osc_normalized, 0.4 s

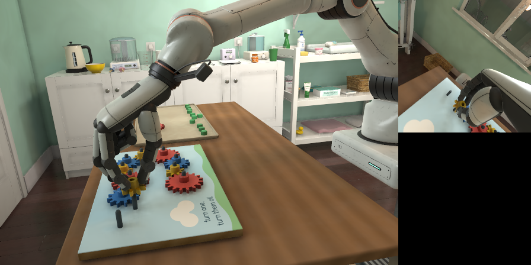R 843 242 90, 3 1 -100, 99 16 3, 12, tips 21 48 176, 34 82 178, 9 82 178, -14 61 79, -31 59 72. Base. Camera 797 786 348, -15 -94 -31, -98 18 -5

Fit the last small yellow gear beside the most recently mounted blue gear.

[0.000, 0.003, -0.072, -0.003, -0.004, 0.004, 1.00, 0.000, 0.000, 0.000, 0.000, 0.000, 0.000, 0.000, 0.000, 0.000, 0.000, 0.000, 0.000, 0.000, 0.000, 0.000, 0.000, 0.000, 0.000]
